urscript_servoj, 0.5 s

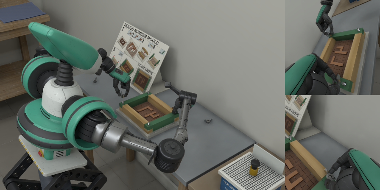R joints 76 55 -63 102 87 -53 24, 566 -111 78, -15 41 -90, 91 41 4, 6, tips 17 31 125, 15 61 126, 7 44 66, -10 42 59, -22 40 53. L joints 79 69 -61 139 74 -65 25, 411 107 108, 3 -2 -100, -71 71 -4, 6, tips 15 -30 124, 16 -59 126, 6 -45 63, -10 -43 56, -22 -42 51. Torso joints 182. Base. Camera -401 -1174 1089, 49 68 -55, 81 -59 0
servoj([1.3288, 0.9580, -1.1013, 1.7738, 1.5122, -0.9259, 0.4168]) # right
rq_move(238) # right
set_thumb([0.017, 0.031, 0.125]) # right
set_index([0.015, 0.061, 0.126]) # right
set_middle([0.007, 0.044, 0.066]) # right
set_ring([-0.010, 0.042, 0.059]) # right
set_little([-0.022, 0.040, 0.053]) # right
servoj([1.3827, 1.1978, -1.0684, 2.4223, 1.2961, -1.1387, 0.4383]) # left
rq_move(238) # left
set_thumb([0.015, -0.030, 0.124]) # left
set_index([0.016, -0.059, 0.126]) # left
set_middle([0.006, -0.045, 0.063]) # left
set_ring([-0.010, -0.043, 0.056]) # left
set_little([-0.022, -0.042, 0.051]) # left
set_torso([0.182])
set_base([0.000, 0.000, 0.0000])

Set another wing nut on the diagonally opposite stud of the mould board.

servoj([1.3279, 0.9588, -1.1013, 1.7742, 1.5125, -0.9251, 0.4163]) # right
rq_move(255) # right
set_thumb([0.017, 0.036, 0.123]) # right
set_index([0.016, 0.054, 0.124]) # right
set_middle([0.007, 0.045, 0.067]) # right
set_little([-0.022, 0.041, 0.053]) # right
servoj([1.3586, 1.1934, -1.0773, 2.4068, 1.3300, -1.0991, 0.3401]) # left
rq_move(255) # left
set_thumb([0.016, -0.042, 0.120]) # left
set_index([0.018, -0.047, 0.122]) # left
set_little([-0.021, -0.041, 0.051]) # left
set_base([0.000, 0.000, 0.0002])
